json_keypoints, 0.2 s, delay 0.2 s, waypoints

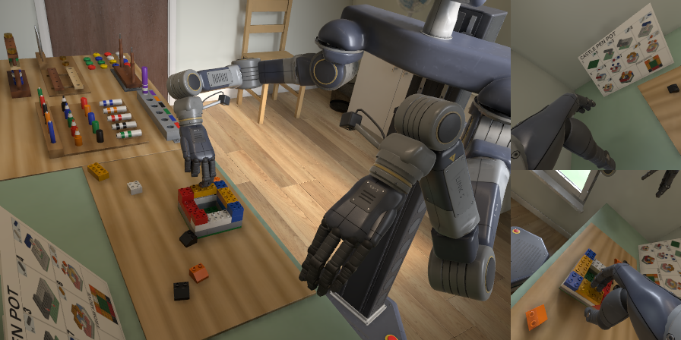R 425 -304 98, -1 -6 -100, 24 97 -6, 38, tips 15 20 124, 24 73 125, 6 73 125, -10 40 66, -22 39 59. L 547 187 287, 0 0 -100, -100 0 0, 96, tips 15 12 123, 21 -106 124, 4 -106 125, -13 -107 122, -28 -104 102. Base. Camera 962 393 718, -61 -57 -55, -74 66 12
{"right": {"points": [426.4, -297.0, 217.5, 417.8, -332.0, 99.4, 431.8, -276.1, 96.0], "thumb": [14.5, 20.0, 124.1], "index": [24.0, 72.7, 125.4], "middle": [6.0, 72.7, 125.4], "ring": [-9.8, 40.4, 66.0], "little": [-21.7, 39.1, 58.9]}, "left": {"points": [547.3, 186.7, 407.3, 489.0, 186.8, 287.4, 605.0, 186.8, 287.2], "thumb": [15.0, 12.0, 123.1], "index": [21.1, -105.7, 124.2], "middle": [4.0, -106.2, 125.3], "ring": [-12.6, -106.9, 121.5], "little": [-28.2, -104.4, 102.2]}, "base": [0.0, 0.0, 0.000]}

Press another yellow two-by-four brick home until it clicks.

{"right": {"points": [425.3, -300.4, 204.4, 416.6, -336.5, 86.7, 430.5, -280.9, 82.6], "thumb": [14.7, 19.5, 124.1], "index": [23.9, 72.4, 125.4], "middle": [6.0, 72.4, 125.3], "ring": [-9.8, 40.4, 66.3], "little": [-21.6, 39.1, 59.8]}, "left": {"points": [547.0, 186.7, 407.7, 488.8, 186.7, 287.7, 604.8, 186.7, 287.6]}, "base": [-0.2, -0.3, 0.000]}
